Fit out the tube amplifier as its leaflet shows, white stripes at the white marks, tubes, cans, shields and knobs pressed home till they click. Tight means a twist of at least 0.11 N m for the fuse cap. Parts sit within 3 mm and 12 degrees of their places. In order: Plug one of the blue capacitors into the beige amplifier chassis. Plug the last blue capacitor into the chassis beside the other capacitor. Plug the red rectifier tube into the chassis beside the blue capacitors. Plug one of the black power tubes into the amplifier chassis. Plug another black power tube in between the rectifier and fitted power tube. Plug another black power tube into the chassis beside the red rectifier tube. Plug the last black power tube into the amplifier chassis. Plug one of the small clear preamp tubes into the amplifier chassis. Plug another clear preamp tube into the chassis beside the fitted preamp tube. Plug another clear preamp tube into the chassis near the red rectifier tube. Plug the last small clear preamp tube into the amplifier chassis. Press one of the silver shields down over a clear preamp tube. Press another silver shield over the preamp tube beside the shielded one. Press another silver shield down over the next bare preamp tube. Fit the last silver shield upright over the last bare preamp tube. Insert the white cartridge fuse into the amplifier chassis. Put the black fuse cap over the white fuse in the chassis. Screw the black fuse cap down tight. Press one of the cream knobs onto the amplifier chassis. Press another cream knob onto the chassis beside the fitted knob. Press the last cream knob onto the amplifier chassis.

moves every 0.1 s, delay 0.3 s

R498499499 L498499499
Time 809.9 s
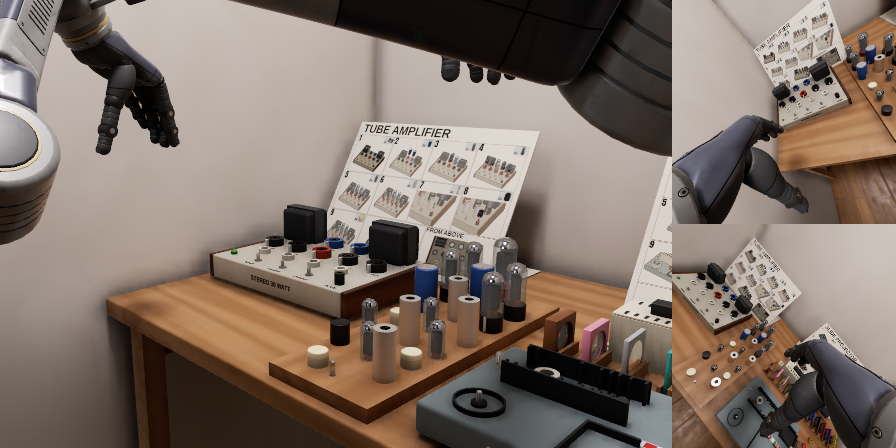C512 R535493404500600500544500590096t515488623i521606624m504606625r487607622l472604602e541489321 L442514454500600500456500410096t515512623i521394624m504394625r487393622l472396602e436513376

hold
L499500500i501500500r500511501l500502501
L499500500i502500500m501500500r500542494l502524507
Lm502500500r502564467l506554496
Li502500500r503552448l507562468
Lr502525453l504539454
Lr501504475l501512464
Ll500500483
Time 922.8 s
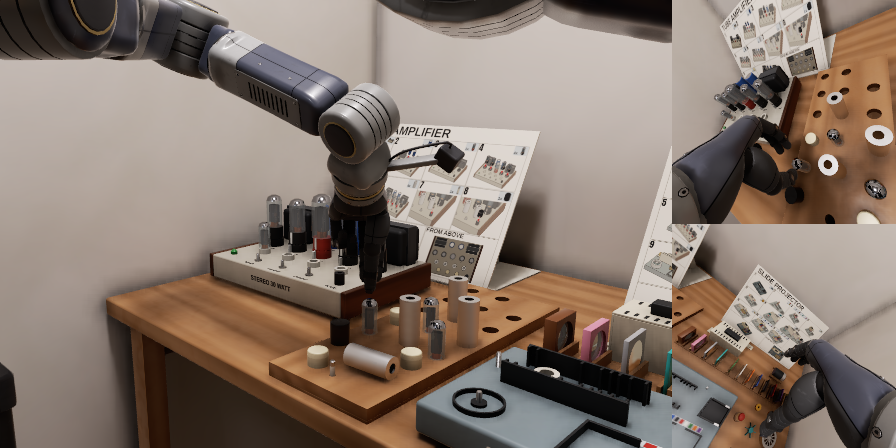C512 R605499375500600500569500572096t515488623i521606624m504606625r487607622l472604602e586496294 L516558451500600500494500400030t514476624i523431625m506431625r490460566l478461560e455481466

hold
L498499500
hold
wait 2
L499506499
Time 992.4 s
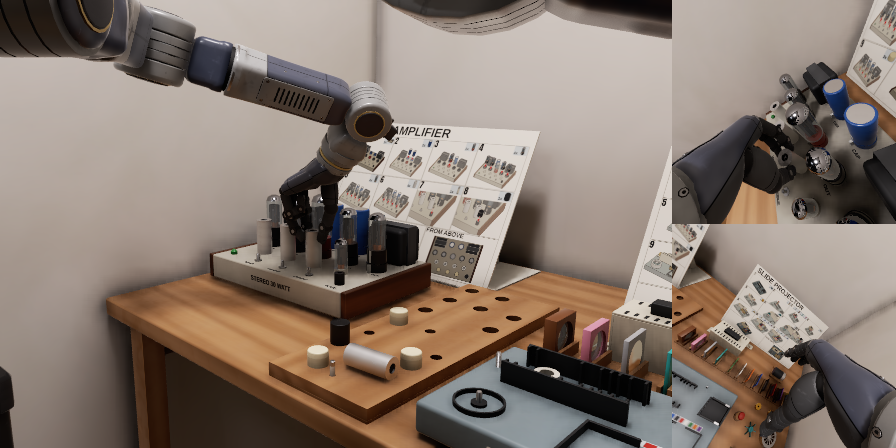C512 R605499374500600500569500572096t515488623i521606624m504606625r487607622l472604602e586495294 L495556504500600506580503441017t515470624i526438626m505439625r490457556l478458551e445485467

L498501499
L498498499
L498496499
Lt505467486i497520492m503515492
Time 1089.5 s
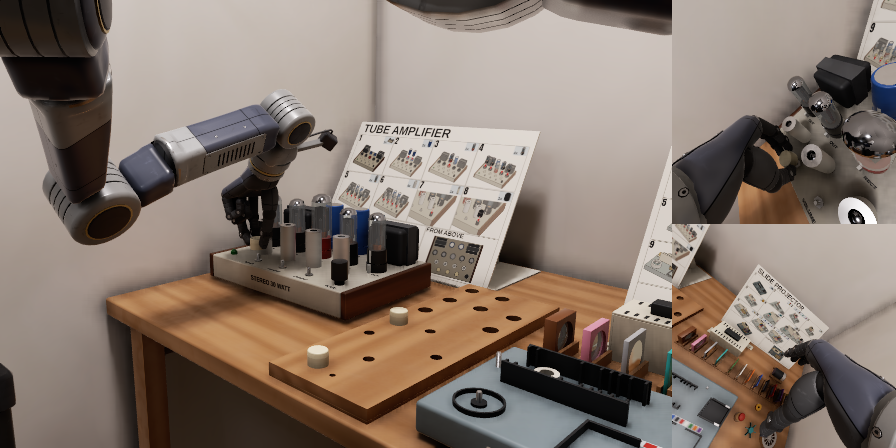C512 R605499375500600500569500572096t515488623i521606624m504606625r487607622l472604602e585495294 L471561513500600500562500422019t515470624i524436626m507436625r490457556l478458551e429531444

hold
L500499499
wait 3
L500500498
L500501498
L500503498
L499504499
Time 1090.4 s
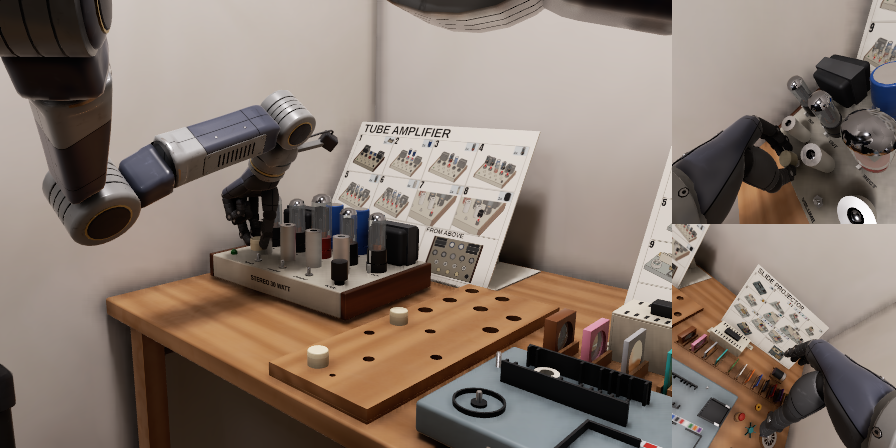C512 R605499375500600500569500572096t515488623i521606624m504606625r487607622l472604602e585495294 L472561513500600500562500421019t515470624i524436626m507436625r490457556l478458551e429531444

L499505499
L499505500
L499503500
L499502499
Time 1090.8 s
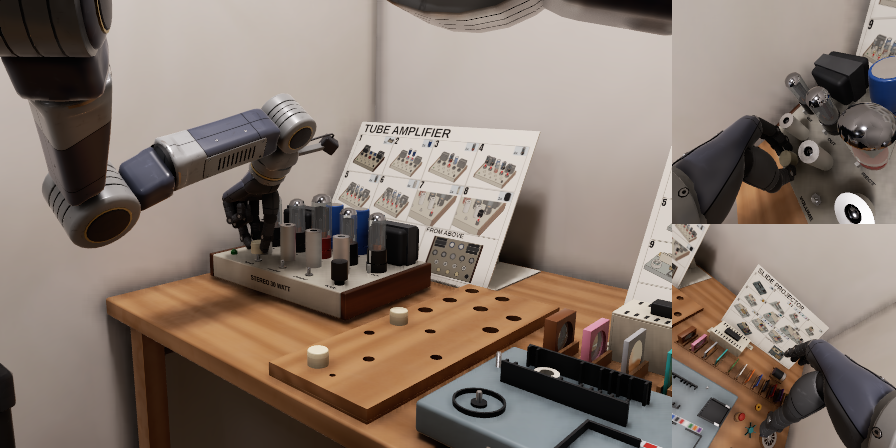C512 R605499375500600500569500572096t515488623i521606624m504606625r487607622l472604602e585495294 L472563512500600500562500421019t515470624i524436626m507436625r490457556l478458551e429532443

hold
hold
L499497500
L499493499
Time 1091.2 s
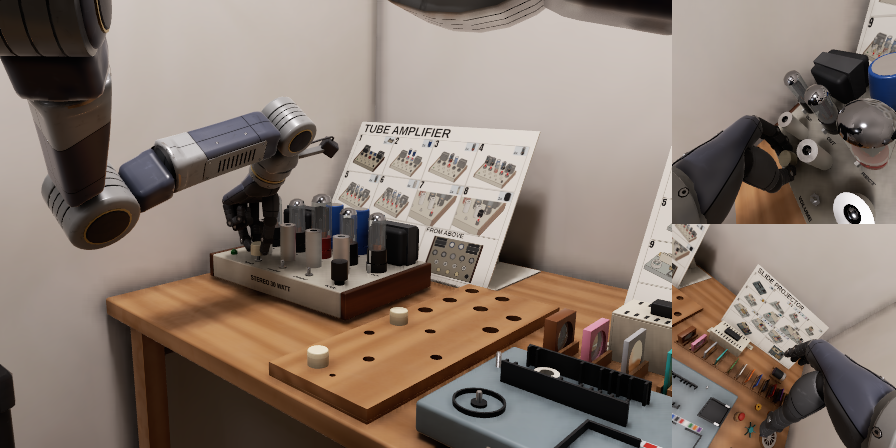C512 R605499375500600500569500572096t515488623i521606624m504606625r487607622l472604602e585495294 L472563512500600500562501421019t515470624i524437625m507436624r490457556l478458551e429532443

L499493500
hold
Lt500490498i499506498
hold
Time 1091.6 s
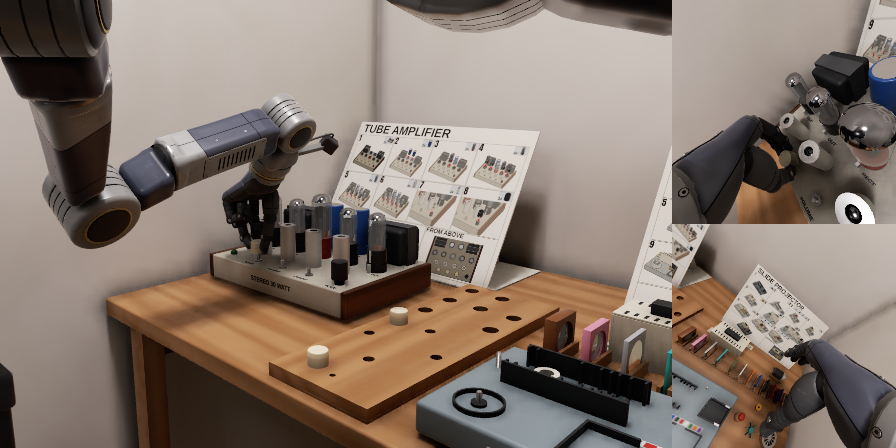C512 R605499375500600500569500572096t515488623i521606624m504606625r487607622l472604602e585495294 L472561513500600500562500421019t515470624i524437626m507436625r490457556l478458551e429531444

hold
L500500499
L500501499
L499502499
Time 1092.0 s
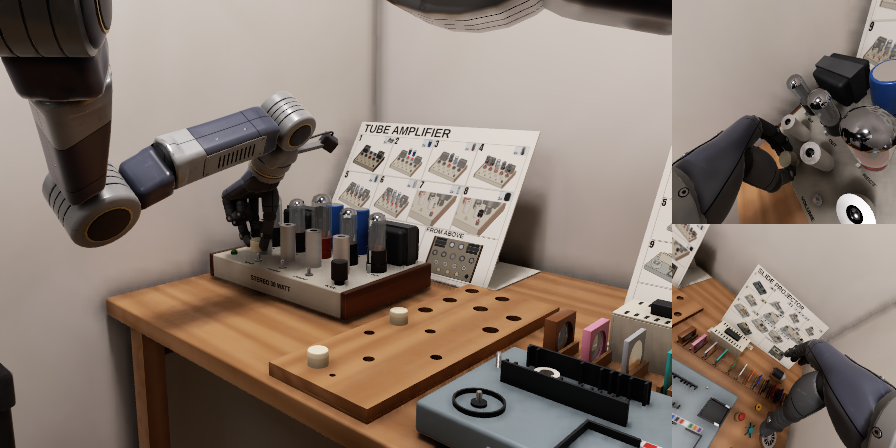C512 R605499375500600500569500572096t515488623i521606624m504606625r487607622l472604602e585495294 L472561513500600500562500421019t514471624i524438625m507436625r490457556l478458551e429531444

L499502499
L499504499
L499506499
Lt502489497m499504499
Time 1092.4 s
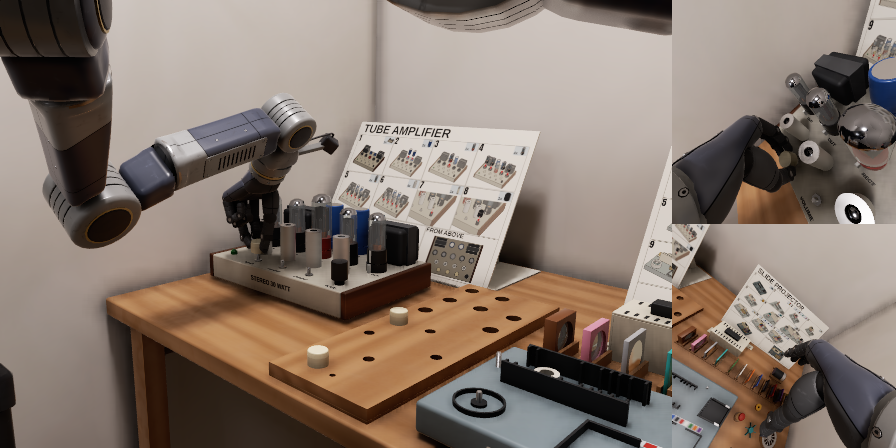C512 R605499375500600500569500572096t515488623i521606624m504606625r487607622l472604602e585495294 L472562512500600500562500421019t514471624i524438625m507436625r490457556l478458551e429532443

L500502499
hold
hold
L500501499t502487496i499507498m500506498
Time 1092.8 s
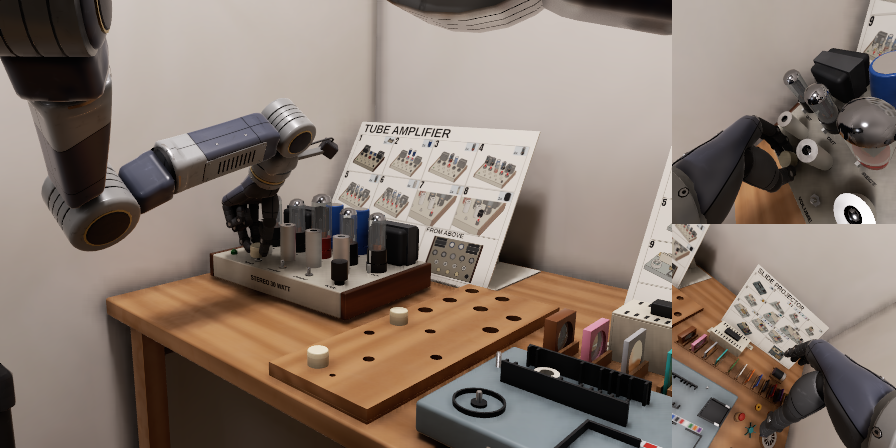C512 R605499375500600500569500572096t515488623i521606624m504606625r487607622l472604602e585495294 L472564512500600500562500422019t514470624i524437625m506436625r490457556l478458551e429532443

L500504499t503480493i499511496m500509496r500500501
L499507499t503478492i498512496m500510496
L499508499t503478492i498513496m500511496
L500509499r500500499
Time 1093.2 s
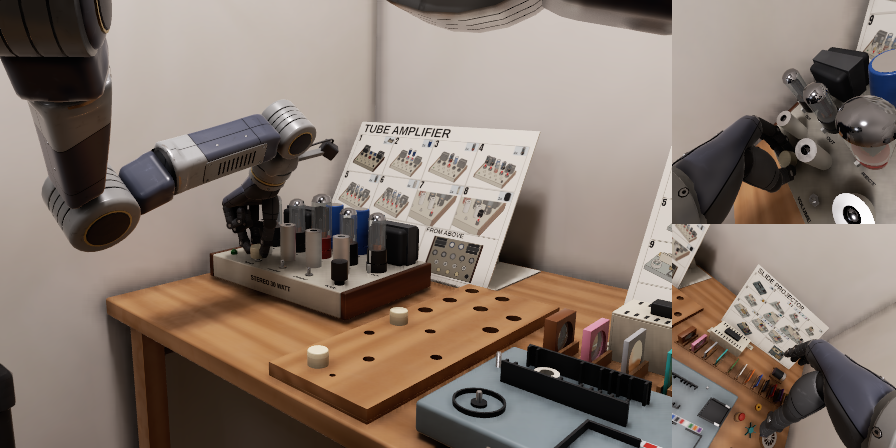C512 R605499375500600500569500572096t515488623i521606624m504606625r487607622l472604602e585495294 L472565512500600500562500422018t515469624i524437625m506436625r490457556l478458551e429532442

L499511499
L499511499t502479493
hold
Lt502478492i498511496
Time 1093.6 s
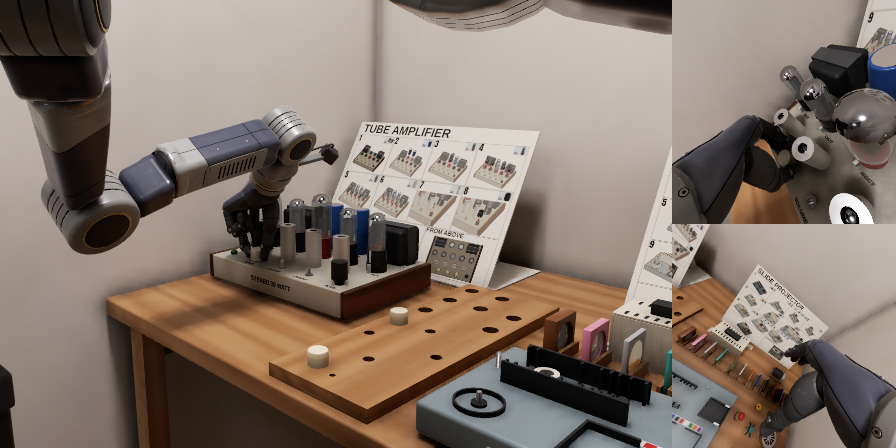C512 R605499375500600500569500572096t515488623i521606624m504606625r487607622l472604602e585495294 L472566513500600501562501421016t515468624i524438625m506436624r490457556l478458551e429533442

hold
hold
L499505498
L499501498e498497502
L500498499
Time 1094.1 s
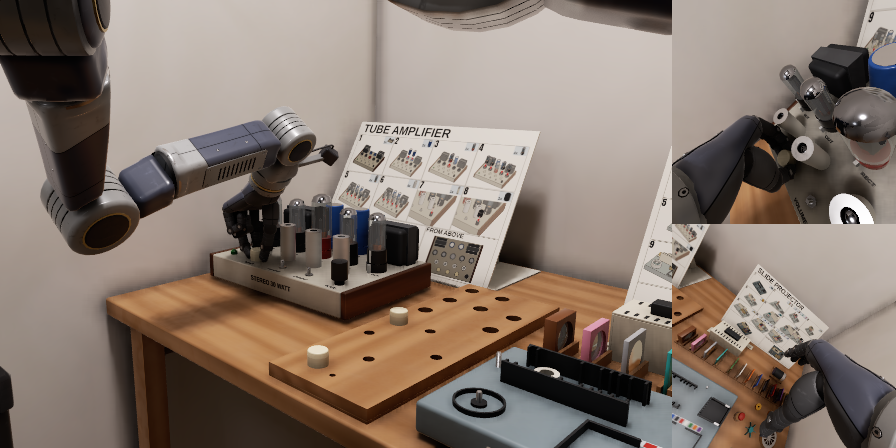C512 R605499375500600500569500573096t515488623i521606624m504606625r487607622l472604602e585495294 L472566513500600501562501422016t515468623i524438625m506436624r490457556l478458551e429533442

L500496499
hold
L499496499
hold
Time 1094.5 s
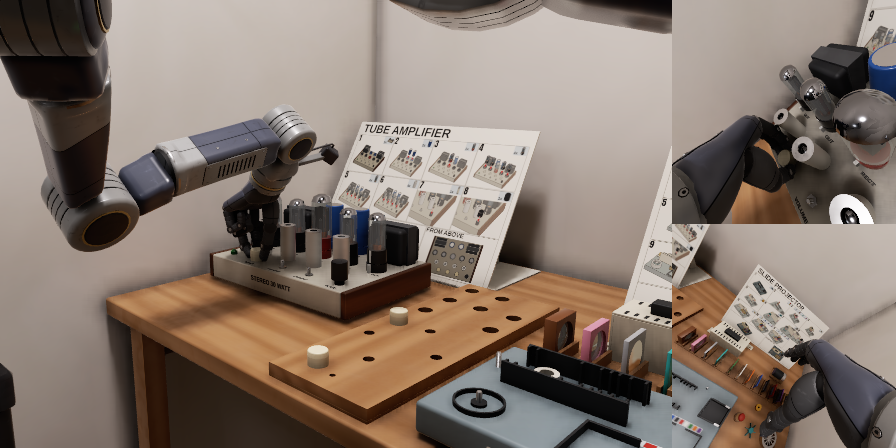C512 R605499375500600500569500573096t515488623i521606624m504606625r487607622l472604602e585495294 L472566513499600500562500422017t515468624i524437625m506436625r490457556l478458551e429532443

hold
Lt502483495i498509498m500509497
Lt501494499i499503499m500503499
Lt500501500i500499500m500499500
L500497499t500502500i500498500m500498500
Lt500503500i500497500m500497500
Lt500503499i500496499m500496499
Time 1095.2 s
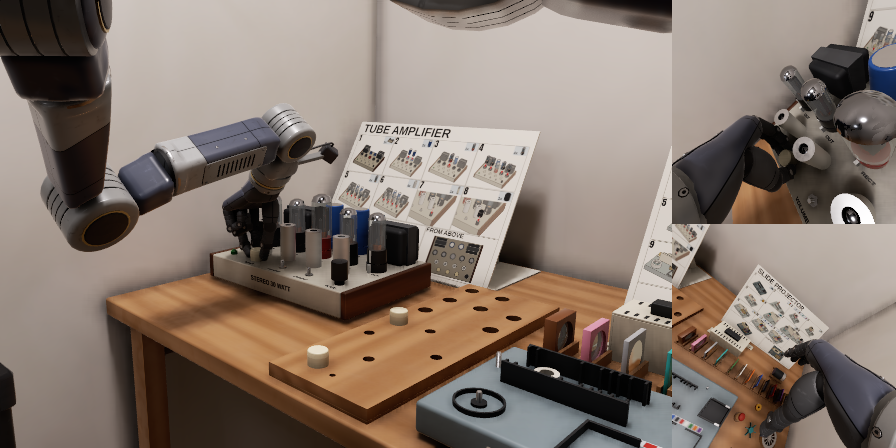C512 R605499375500600500569500572096t515488623i521606624m504606625r487607622l472604602e585495293 L472565512500600500562500421020t515470624i524436626m506435626r490457556l478458551e429532442

Lt500505500i500496500m500496500r500502504l500501504
Lm500498500r500501504l500501503
L499499499i499498500r500502507l501502506
L499492499l500501503
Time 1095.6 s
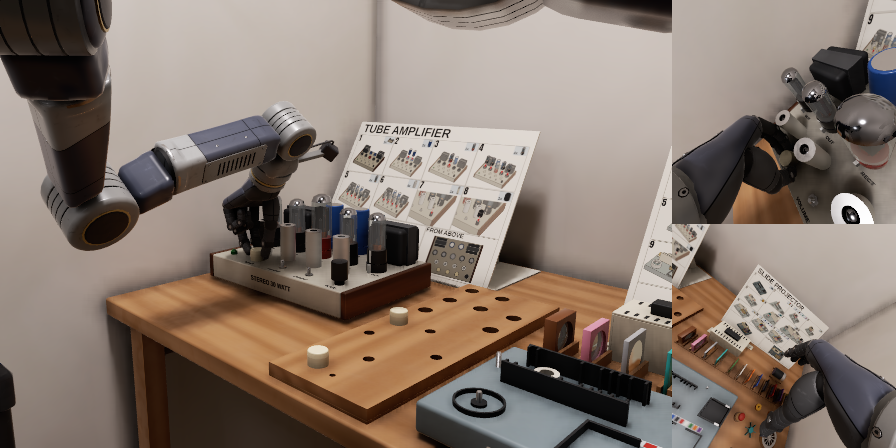C512 R605499375500600500569500572096t515488623i521606624m504606625r487607622l472604602e585495293 L472565512500600500562500421028t515473624i524431625m506430625r490458556l478459551e429532443

L500484498t500502500i499498500m500498500r500500504l500500503
L506476493500502500500t500502500r500500502l500500502
L513471487500504500500i500499500r500500502
L523474478500506500500r500500502
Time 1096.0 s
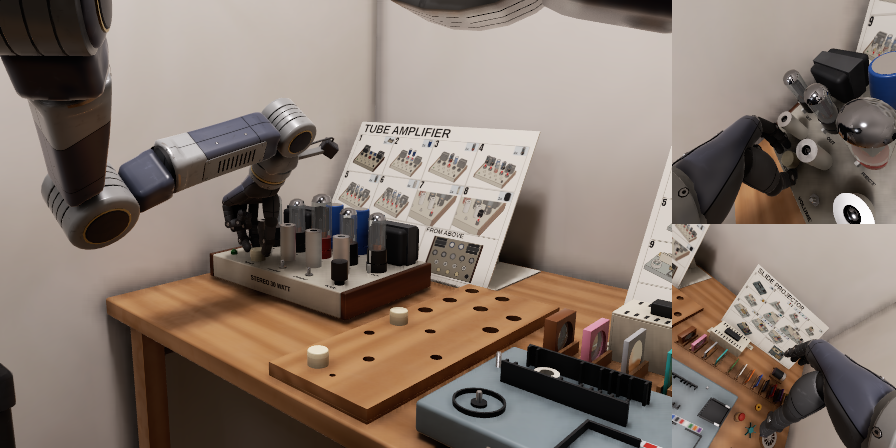C512 R605499375500600500569500572096t515488623i521606624m504606625r487607622l472604602e585495294 L472561512500600500562500421032t515476624i523429625m506429625r490460563l478460557e429531444

L531482470500508500500r500500502l500500501e511497505
L535491466500510500500e513500503
L537496465499511500500e515502501
L537499464499512500500l501500501e517503499
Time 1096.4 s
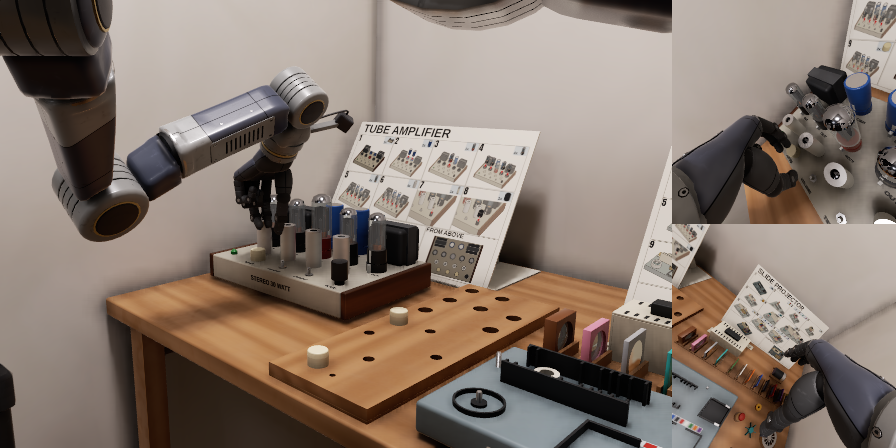C512 R605499375500600500569500572096t515488623i521606624m504606625r487607622l472604602e585495294 L482551503500600501555501416035t515478624i523428625m506428625r490459565l478461558e432529446

L537499464500512500500e518502499
L537500464500512500500e520501500
L537501464499512500500e522501499
L537503465499512499500e523500498
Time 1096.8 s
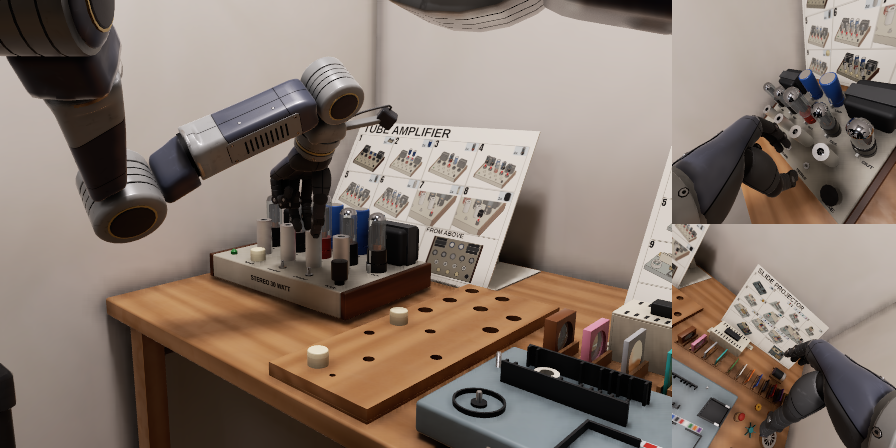C512 R605499375500600500569500572096t515488623i521606624m504606625r487607622l472604602e585495294 L498550487499600501539501408035t515478624i523428625m506428625r490459566l479461559e439531446

L537506465500512499500e523500497
L535514467500511500500e521503495
L531522470500509500500e518505492
L523528477500507499500
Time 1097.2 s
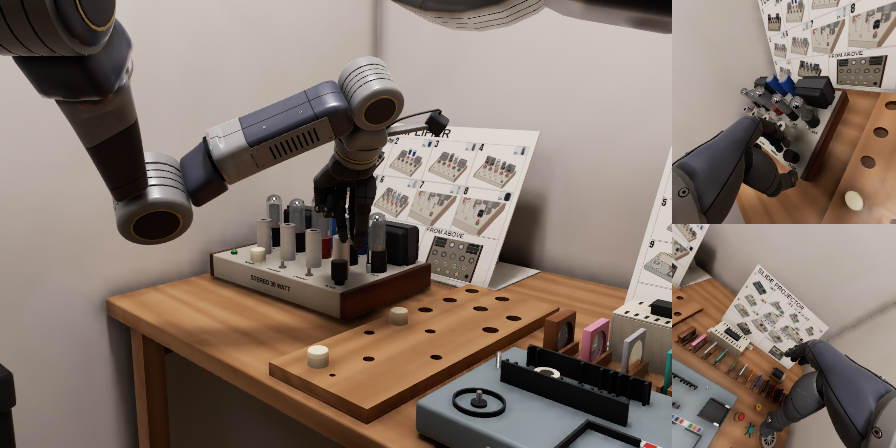C512 R605499375500600500569500572096t515488623i521606624m504606625r487607622l472604602e585495294 L516551471500600501521501402035t515478624i523428625m506428625r490459566l479461560e449531445

L514530486500505499500
L506525493
L501518497
L499509499
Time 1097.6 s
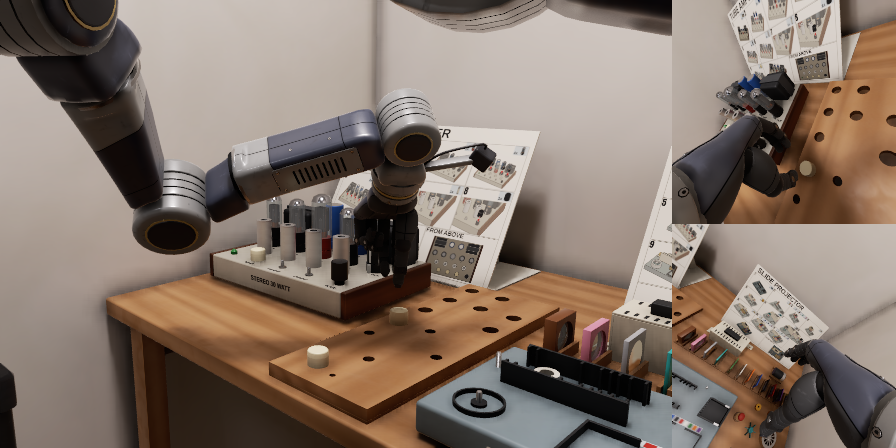C512 R605499375500600500569500572096t515488623i521606624m504606625r487607622l472604602e585495294 L527563461499600501510501400035t515478624i523428625m506428625r490459566l479461560e454534440

hold
hold
hold
hold
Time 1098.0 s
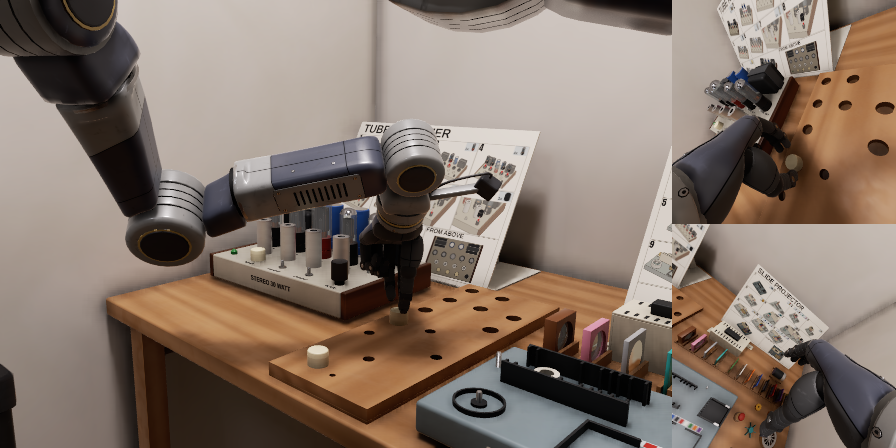C512 R605499375500600500569500572096t515488623i521606624m504606625r487607622l472604602e585495294 L527568460500600501509501400035t515478624i523428625m506428625r490459566l479461560e453536438

L498499501
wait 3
L498506500
L498511499
L498511499
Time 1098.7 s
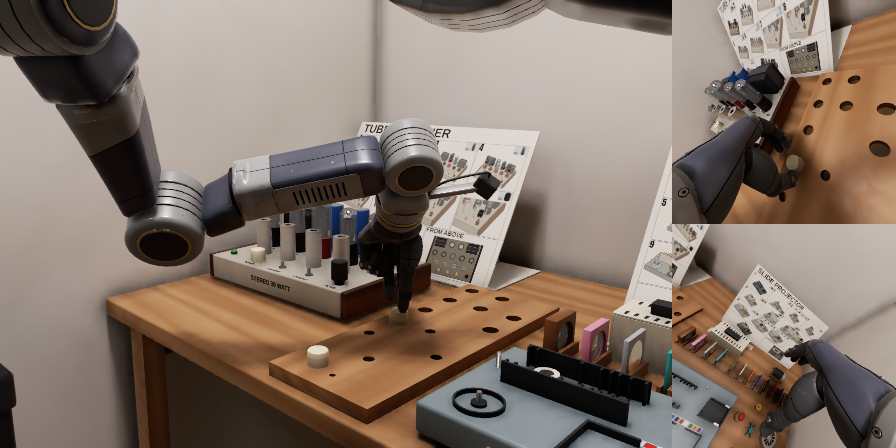C512 R605499375500600500569500572096t515488623i521606624m504606625r487607622l472604602e585495294 L527568461500600501510501400035t515478624i523428625m506428625r490459566l479461560e453536438

L499509500
L499505500
hold
hold
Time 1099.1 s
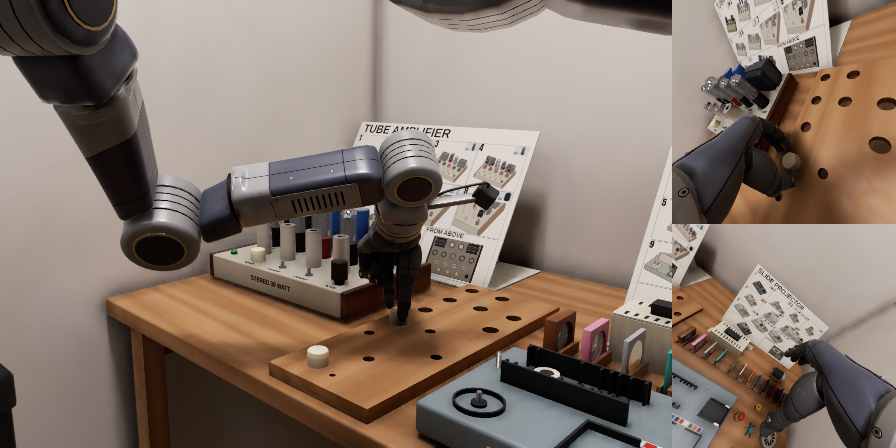C512 R605499375500600500569500572096t515488623i521606624m504606625r487607622l472604602e585495294 L527572460500600501510501400035t515478624i523428625m506428625r490459566l479461560e452537437

Lt500497500i500503500m500504500
Lt500496500i500504500m500505500
Li500504500m500505500
Lt500497500i500504500m500505500
Lt500497500i500504500m500505500
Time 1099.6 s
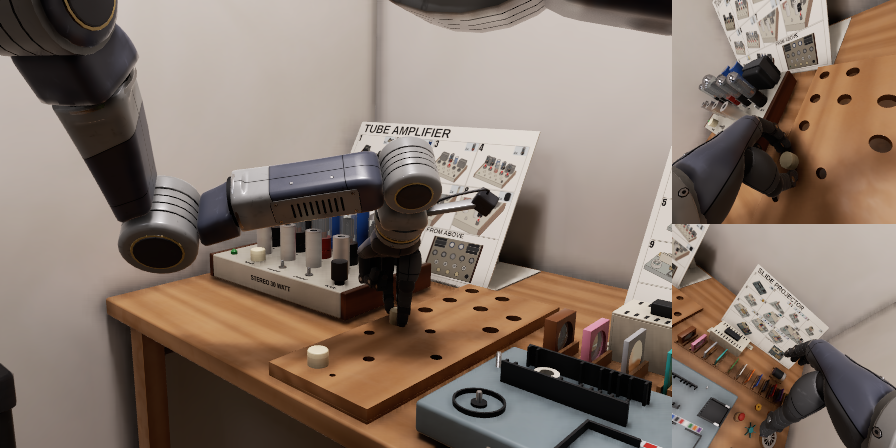C512 R605499375500600500569500572096t515488623i521606624m504606625r487607622l472604602e585495294 L527573460500600501510501400032t515477624i523430625m506430625r490459566l479461560e452537437

Lt500497500i500504500m500505500
Lt500497500i500504500m500505500
Lt500501500i500504500m500500499
Lt500499500i501500500m500502499
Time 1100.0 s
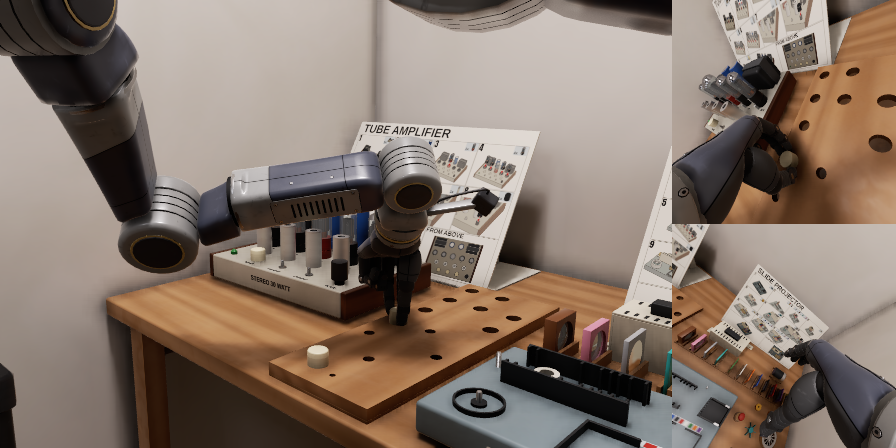C512 R605499375500600500569500572096t515488623i521606624m504606625r487607622l472604602e585495294 L527573460500600501510501400023t515473624i523435625m506436626r490459566l479461560e452537437

Lt501494499i500501500m500503499r500500499l500500499
Lt501489498i499502499m500505499r500500497l500500497
Lt501491498i499503499
Lt500491498i499505499m499506498r500500497
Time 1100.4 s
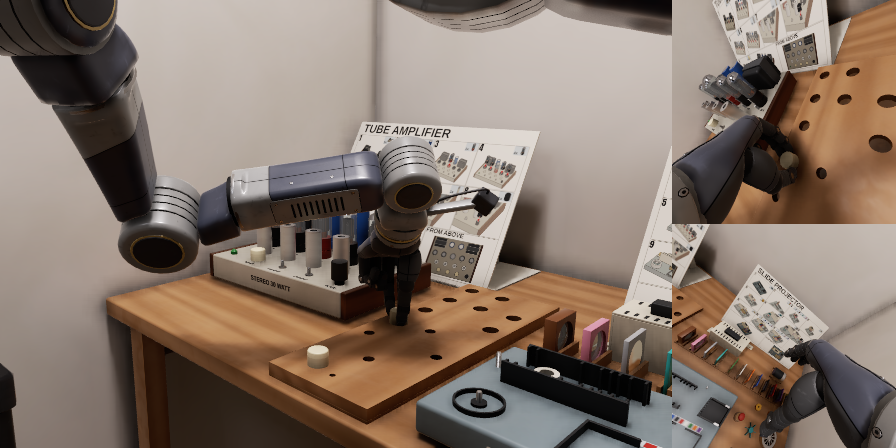C512 R605499375500600500569500572096t515488623i521606624m504606625r487607622l472604602e585495294 L527573460500600501510501400022t515474624i524437625m507437625r490459566l479461560e452537437

L499499500r500500497l501500498
L499497500l501499498
L499492500t500491498r500500497l501499498e501495506
L498486501r500500497l500500498
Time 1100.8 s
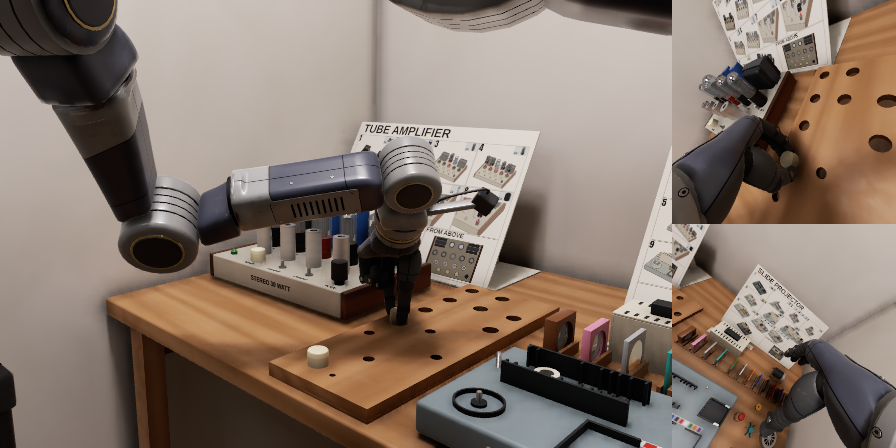C512 R605499375500600500569500572096t515488623i521606624m504606625r487607622l472604602e585495294 L527573460500600501510501400019t515472624i524437625m506438626r490460563l479460557e452537437

L494476504500498500500t500490498l500500498
L489469508499495500500r500499497l500500498
L481468517499491500500l500499498
L473472524500488500500t500489497m500506498
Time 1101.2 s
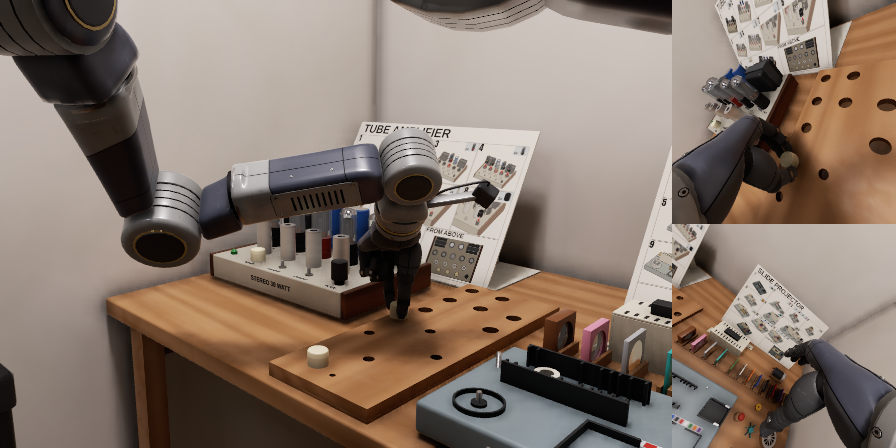C512 R605499375500600500569500572096t515488623i521606624m504606625r487607622l472604602e585495294 L526568461500600501510501400019t515472624i523437626m506438626r491460560l479460554e453535439

L470481527500486500500i500505498r499499498l500499499e491493510
L471488527500486500500t500488496m500507497e486483520
L470493528500485500500r499499499l500499499e479472529
L467496529500484501500t501488497r500499499e478473525
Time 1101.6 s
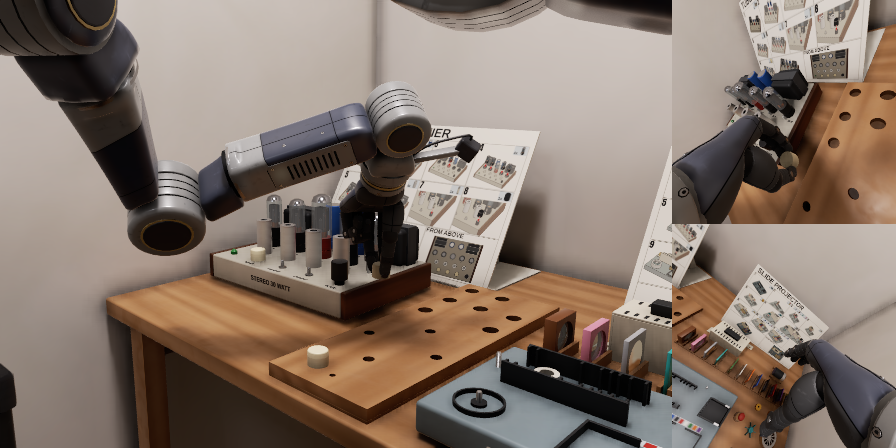C512 R605499375500600500569500572096t515488623i521606624m504606625r487607622l472604602e585495294 L517556469500600500525500403019t515472625i523437626m506438626r491459557l479459552e450532443

L466498530500483501500e479480516
L466499531500483500500e482487509
L465500532500483500500e484494503
L464502532500484500500e486497501
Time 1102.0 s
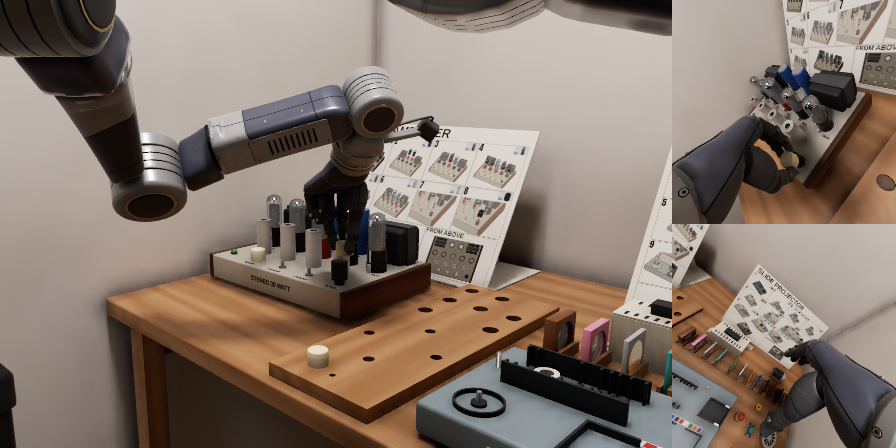C512 R605499375500600500569500572096t515488623i521606624m504606625r487607622l472604602e585495294 L504553482500600500547500412019t515472624i524438625m506438625r490458556l478458551e441522453

L468507529500487500500
L474512523501490500500
L483514514501494500500
L491514506500497500500
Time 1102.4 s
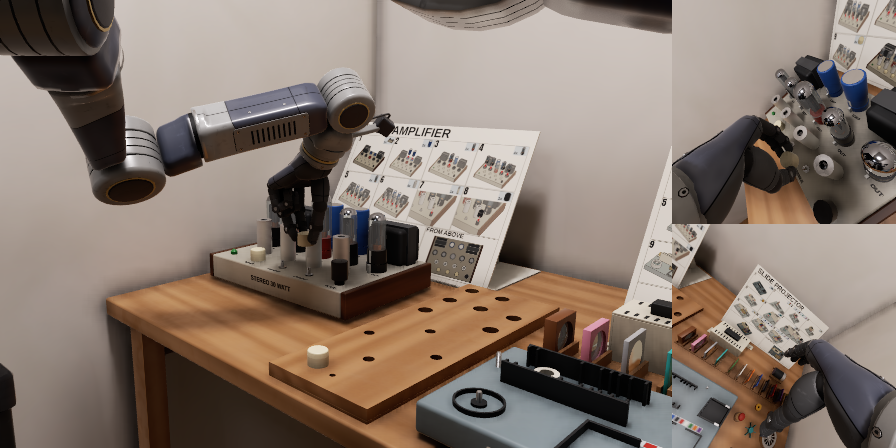C512 R605499375500600500569500572096t515488623i521606624m504606625r487607622l472604602e585495293 L489554497500600500568500426019t515472624i524438625m506438625r490457556l478458551e434520454

L497509502
L499503500
hold
hold
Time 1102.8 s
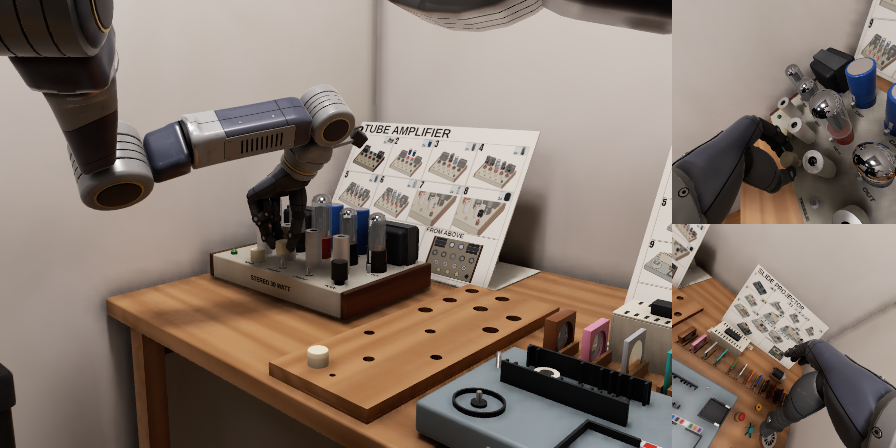C512 R605499375500600500569500572096t515488623i521606624m504606625r487607622l472604602e585495294 L483560502500600499573500432019t515472624i524438625m506438625r490457556l478458551e432522452

hold
hold
hold
L500500499
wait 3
L498500499
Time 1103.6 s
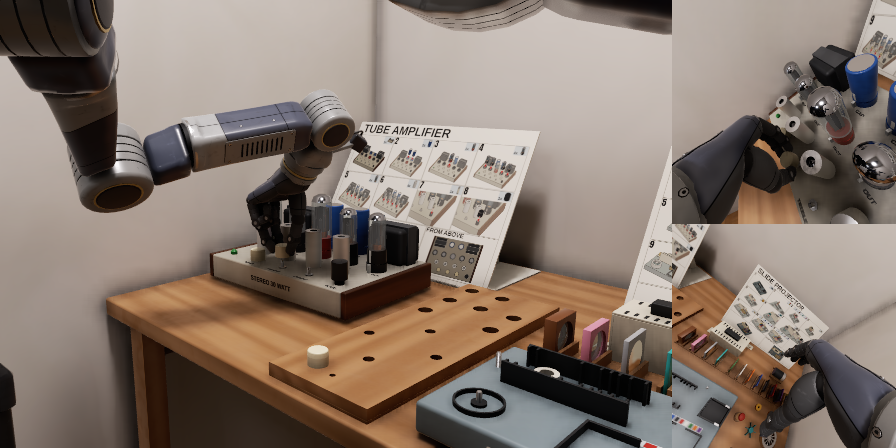C512 R605499375500600500569500572096t515488623i521606624m504606625r487607622l472604602e585495294 L483561502500600500573500432019t515472624i524438625m506438625r490457556l478458551e432522452

hold
L498501499
L499503499
L499505499
L499506500
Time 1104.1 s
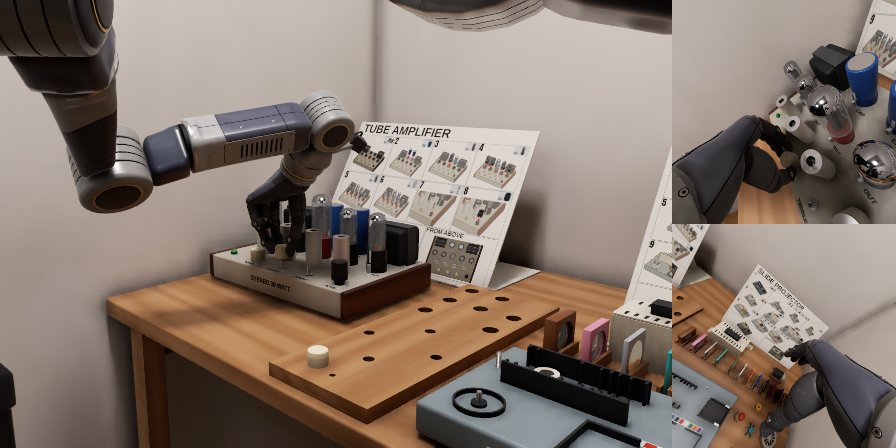C512 R605499375500600500569500572096t515488623i521606624m504606625r487607622l472604602e585495294 L483561502500600500573500432019t515472624i524438625m506438625r490457556l478458551e432523452

L499503500
hold
hold
L499502499t502482495i498508498m500510496r500500501
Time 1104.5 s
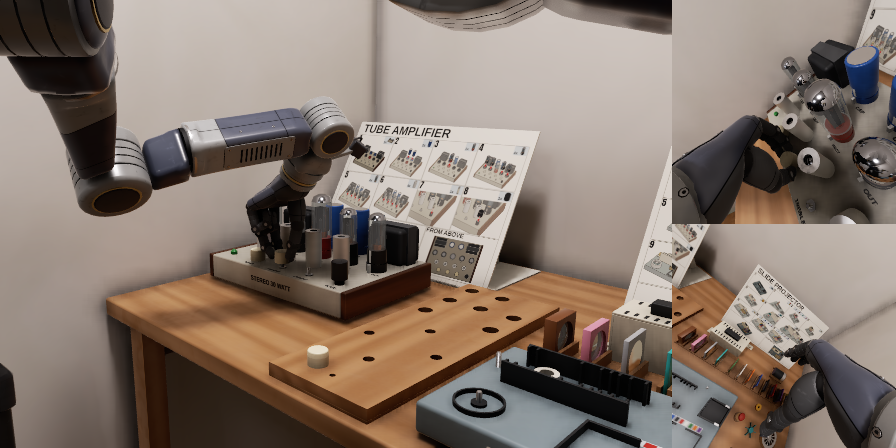C512 R605499375500600500569500572096t515488623i521606624m504606625r487607622l472604602e585495294 L483563502500600500573500432019t515472624i524438625m506438625r490457556l478458551e432524451

L499504499t502476492i498510497m500512495
L499506499i498511496m500513494
L500508500t502476491i498512496r500499500
L499509499e501500500
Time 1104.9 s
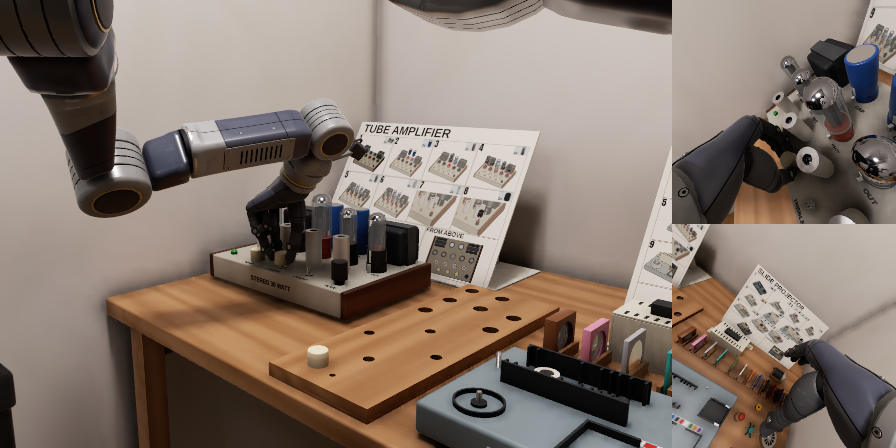C512 R605499375500600500569500572096t515488623i521606624m504606625r487607622l472604602e585495294 L482564502500600500573500432018t515471624i524438625m506438625r490458556l478458551e432524451

L499511499
hold
hold
hold
